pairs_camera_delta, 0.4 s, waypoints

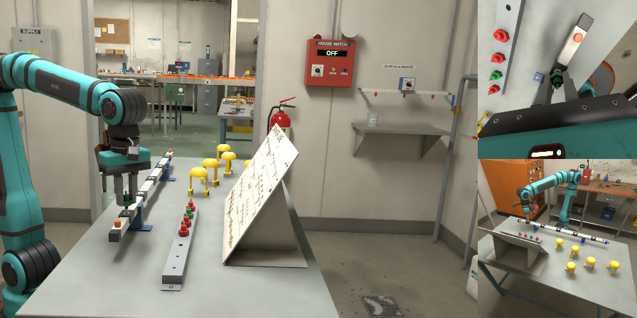R -272 98 961, -4 97 24, -75 13 -64, 22. Camera 446, 4 -97 -24

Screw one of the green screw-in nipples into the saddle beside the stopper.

position x=-1 y=+11 z=+3 rotation rx=+0.0 ry=+0.0 rz=+0.0 grip=-21
